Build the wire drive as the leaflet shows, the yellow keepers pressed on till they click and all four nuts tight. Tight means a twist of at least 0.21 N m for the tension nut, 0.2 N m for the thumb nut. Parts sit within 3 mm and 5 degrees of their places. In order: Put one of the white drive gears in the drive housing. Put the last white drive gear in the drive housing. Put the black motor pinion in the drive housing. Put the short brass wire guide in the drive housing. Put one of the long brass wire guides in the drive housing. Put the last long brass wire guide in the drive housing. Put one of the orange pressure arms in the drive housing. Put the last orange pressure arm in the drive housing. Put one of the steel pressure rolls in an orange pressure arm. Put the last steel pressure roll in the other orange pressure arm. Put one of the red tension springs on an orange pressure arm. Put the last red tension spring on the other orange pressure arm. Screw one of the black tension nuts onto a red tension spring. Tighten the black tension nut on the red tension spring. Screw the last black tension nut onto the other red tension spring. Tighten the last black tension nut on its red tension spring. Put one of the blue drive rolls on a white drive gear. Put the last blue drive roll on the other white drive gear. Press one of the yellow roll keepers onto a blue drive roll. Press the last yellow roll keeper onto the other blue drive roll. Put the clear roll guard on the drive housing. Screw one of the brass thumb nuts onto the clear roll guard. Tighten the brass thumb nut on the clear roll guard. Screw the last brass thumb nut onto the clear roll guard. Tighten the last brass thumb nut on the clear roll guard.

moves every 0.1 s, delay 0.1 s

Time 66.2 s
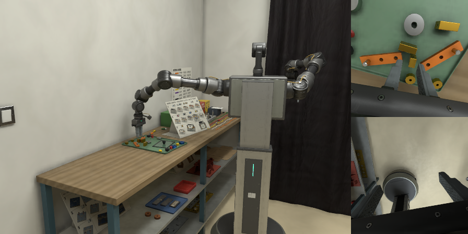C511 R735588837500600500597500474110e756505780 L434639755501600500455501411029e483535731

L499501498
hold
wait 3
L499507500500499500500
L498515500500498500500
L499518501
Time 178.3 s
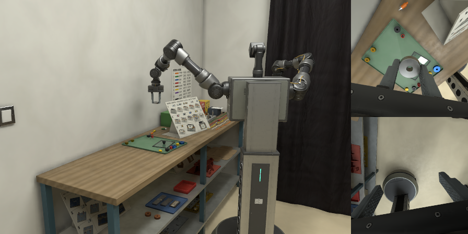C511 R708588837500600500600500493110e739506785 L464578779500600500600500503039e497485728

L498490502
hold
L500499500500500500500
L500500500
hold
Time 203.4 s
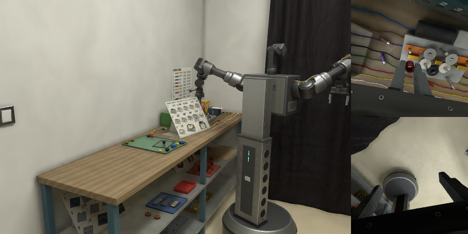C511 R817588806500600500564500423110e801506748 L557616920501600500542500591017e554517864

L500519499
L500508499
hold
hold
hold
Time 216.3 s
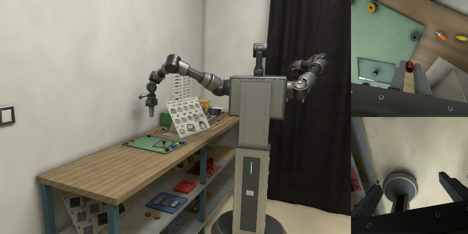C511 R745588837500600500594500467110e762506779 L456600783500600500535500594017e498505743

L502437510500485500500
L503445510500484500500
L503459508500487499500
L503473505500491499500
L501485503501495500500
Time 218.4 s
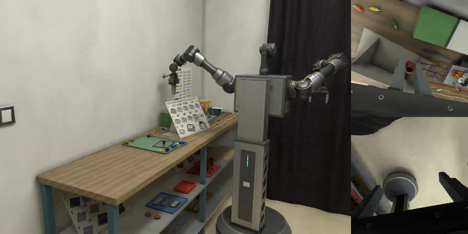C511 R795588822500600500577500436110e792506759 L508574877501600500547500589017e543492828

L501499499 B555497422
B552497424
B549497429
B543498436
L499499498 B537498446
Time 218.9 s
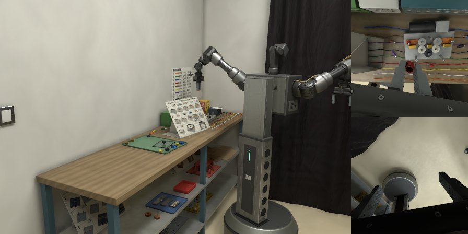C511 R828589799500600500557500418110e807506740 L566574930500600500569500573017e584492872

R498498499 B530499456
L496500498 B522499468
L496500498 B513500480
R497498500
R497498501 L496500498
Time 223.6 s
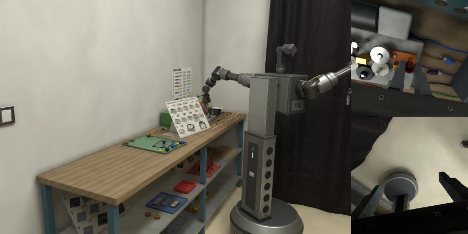C511 R839588786500600500547500412110e812506732 L577632965500600501542500591017e598536910

L500513500
L500508500500500500500
L500504499
hold
hold
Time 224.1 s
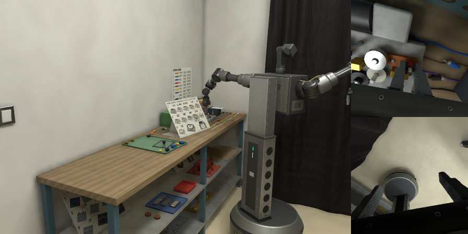C511 R839588786500600500547500412110e812506732 L577637965500600500541500591017e598538911

hold
L500500500500500500511
hold
hold
hold
hold
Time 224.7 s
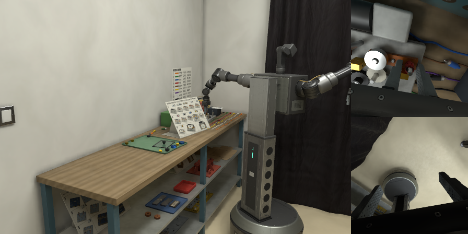C511 R839588786500600500547500412110e812506732 L577637965500600500541500591028e598538911

L500500499
L500493499
L500481500
L506467498500501500514
L517455494500504500500
L532456489499508500500e494466481
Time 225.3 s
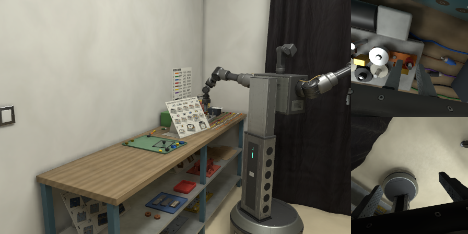C511 R839588787500600500547500412110e812506733 L579628965500600500542500591028e598530908

L548466484499512499500
L560477481500515499500
L563481480500516499500
L564482480499517500500
L564482479499516500500
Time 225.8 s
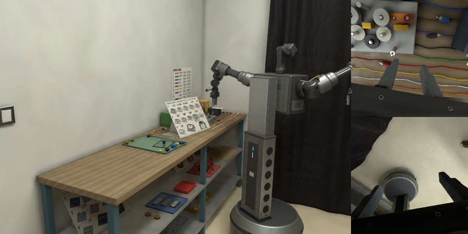C511 R839588786500600500547500412110e812506733 L604613956500600501561500579042e595517900

L564482479499516499500
L564481479500516499500
L564481479499516499500
L564481480499516499500e518486512
L564482480499516499500e523485516
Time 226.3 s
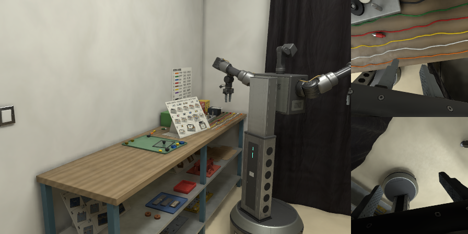C511 R839588786500600500547500412110e812506732 L635603946500600501580500559042e600511902

L564482480499516499500e527484518
L565482479499516499500e531484520
L564482479499516499500e534487522
L564482479499516499500e536491524
L563482480499516499500e539493524
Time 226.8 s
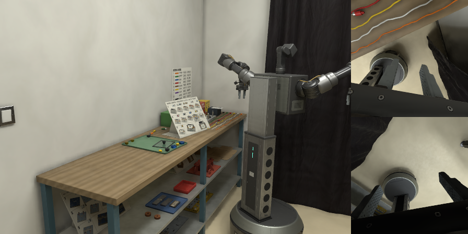C511 R839588786500600500547500412110e812506732 L666594936500600500594500535042e616504912

L559483481499515499500e541489520
L552486483500513499500
L541488486500510499500
L528492491499507499500
L516495495
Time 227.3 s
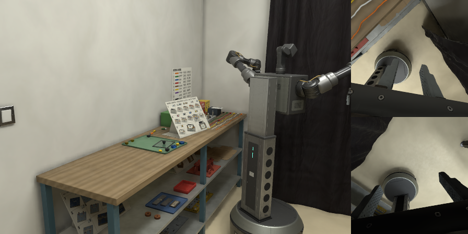C511 R840588786500600500547500412110e812506733 L691587928499600501599501514042e634497918

L506499498499501499500
hold
hold
hold
hold
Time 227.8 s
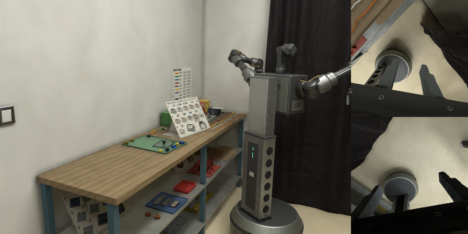C511 R839588787500600500547500412110e812506732 L693586928500600500599500512042e635497918

hold
hold
L501499500
hold
hold
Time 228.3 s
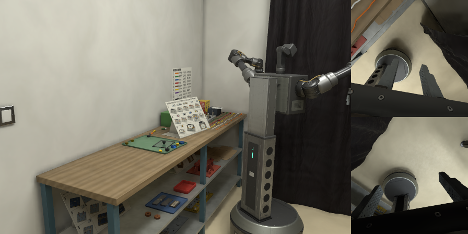C511 R839588786500600500547500412110e812506732 L694586928500600500599500512042e635497918

hold
B499500502
B494500509
B487500519
B480499530
R496497500 L495499499 B473499540
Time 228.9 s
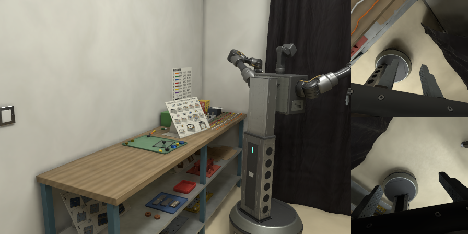C511 R837589790499600500549500413110e810506736 L687586926500600500599500515042e625497914

B467498550
L496500499 B462498557
R499500500 B456497564
B452497569
R499499499 B448496575
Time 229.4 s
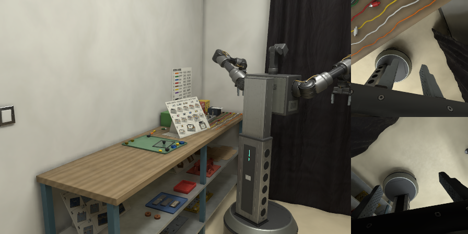C511 R815589810500600500565500424110e799506753 L642586914500600500594500534042e581497888

B445496579
R499499500 L499499499 B442495583
B442495584
B441495585
B442495582
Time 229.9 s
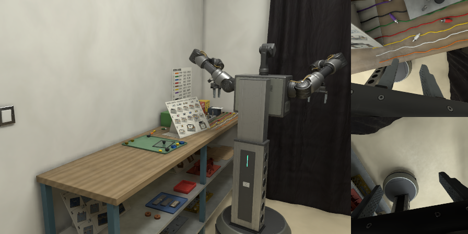C511 R777588831500600500585500447110e778506771 L580586879501600500580500560042e530497836

R502501499 B442495582
B444495578
B448496572
B451496568
R502501500 B456497562
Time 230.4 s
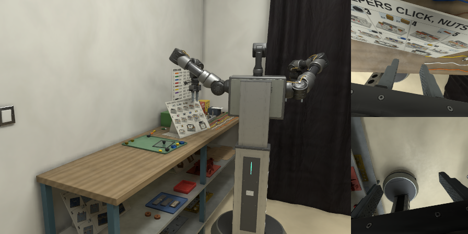C511 R736588838500600500596500473110e754506782 L533586829501600500560500580042e498497775

L502500501 B462497554
B467498546
R502501501 L502500502 B473498537
B480499527
B487499519
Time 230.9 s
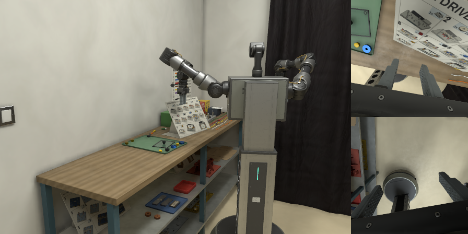C511 R710588837500600500600500490110e740506785 L513586793501600500545499589042e488497737

R502502501 L502500503 B494499509
hold
R502501502
R501500501
hold
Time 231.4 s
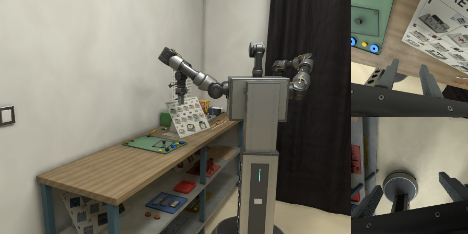C511 R708589837500600500600500492110e739506784 L511586789500600500543500590042e488497734

hold
hold
hold
hold
L495506493500496500500 B500500500
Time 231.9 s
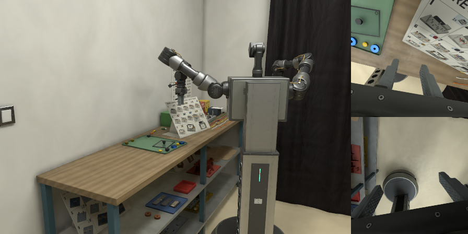C511 R708588837500600500600500492110e739506785 L511586788500600500543500590042e487497734

L488513483500491500500
L477523472500484500500
L469530465500479500500
L463536463500475500500e486526462
L459537466500474500500
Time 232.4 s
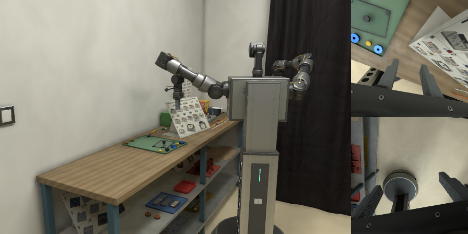C511 R708588837500600500600500493110e739506785 L501596777501600500520500598042e480508720

L454536472500474501500
L451536479499474501500
L448536491499474501500
L446537502500474501500
L447537514500475501500
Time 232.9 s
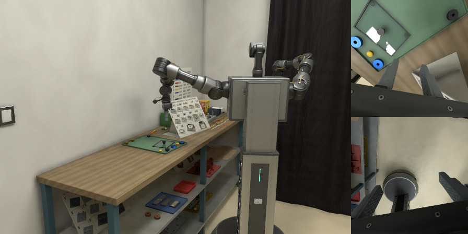C511 R708588837500600500600500492110e739506784 L478614767501600500476500597042e477516714

L450537523500475501500
L455536531500475501500
L459535535500475501500
L467531535500478501500
L474525530500482501500
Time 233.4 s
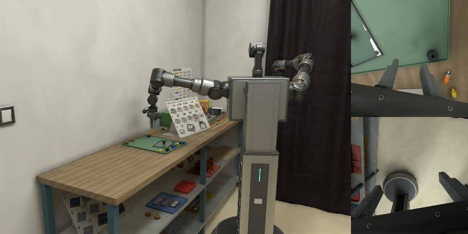C511 R708588837500600500600500492110e739506784 L455632780501600500438501579042e471538730

L483517521501487501500
L490511513501491501500
L496504507
hold
hold
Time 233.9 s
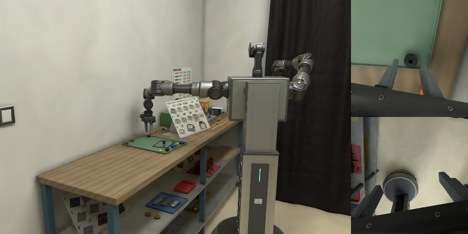C511 R708588837500600500600500493110e739506785 L449639788500600500426500567042e471549735

L500500500500500500500
hold
L500503500
L499510501
L499516501
L500519500
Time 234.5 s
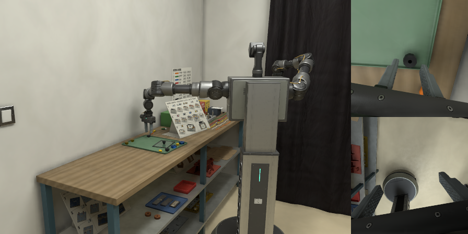C511 R708588837500600500600500492110e739506785 L449641788500600500426500567042e471551736

L499516500
L500512500
L500507500
hold
L500501500
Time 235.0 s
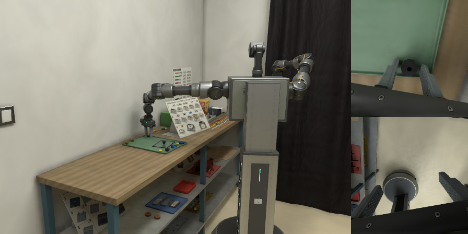C511 R708588837500600500600500492110e739506785 L449648788500600500426500567042e471554737

hold
hold
L500499500500500500460
L500499500500500500460
L500499500500500500460
L500500500500500500468
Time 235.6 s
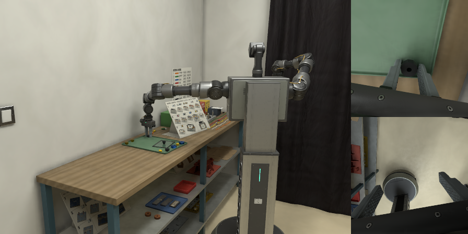C511 R708588837500600500600500492110e739506785 L449648788500600500426500567029e471554737

hold
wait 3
L501489500
L501476499
L502458497500497500500
L506446492500493500500
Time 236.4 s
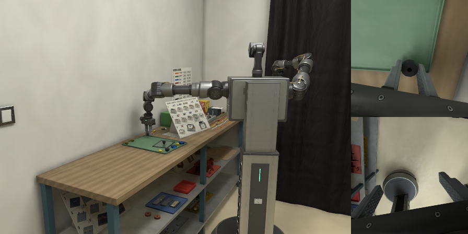C511 R707588837500600500600500492110e739506785 L449640788500600500425500566029e471549735

L509439488500488500500e502450483
L513439486500485500500e507438483
L516438487499483499500e513431487
L518439489500483499500e517435488
L521440492500482499500e520441489
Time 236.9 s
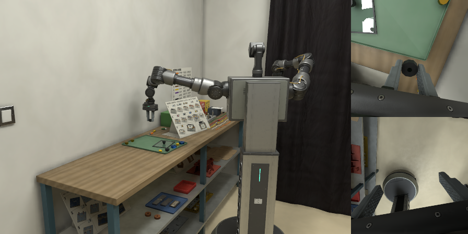C511 R708588837500600500600500492110e739506785 L455610782499600500411499546029e475520728

L524441496500480499500e521449490
L527443503500477499500e523452498
L528448511500475499500e522460504
L524455516500476499500e523464511
L519464517500480499500e520472513
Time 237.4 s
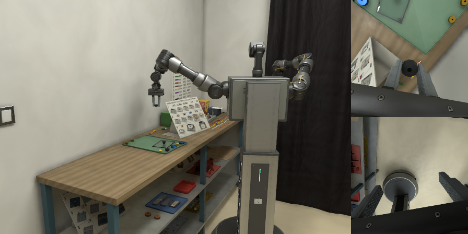C511 R708588837500600500600500492110e739506785 L467583785499600500400499510029e486498727

L511475513500486499500
L506484508500492499500
L502493503500496499500
hold
L500500500
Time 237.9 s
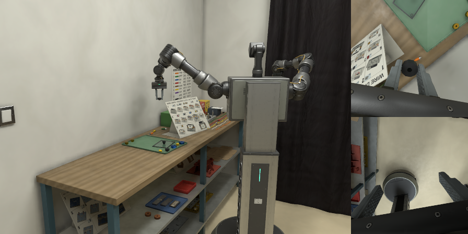C511 R708588837500600500600500492110e739506785 L470576788501600500400501495029e490493730

hold
hold
B502500497
B508500489
B516500477
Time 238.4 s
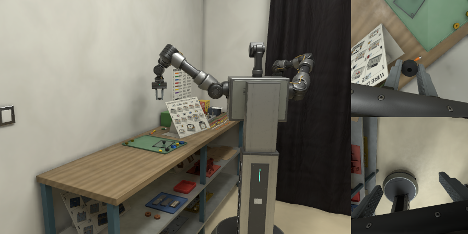C511 R709588836500600500600500491110e740506784 L471576791501600500400501497029e490493733

R502502502 L502500504 B525499465
B534499454
B541498444
R503501502 L502500503 B547497436
B552497427
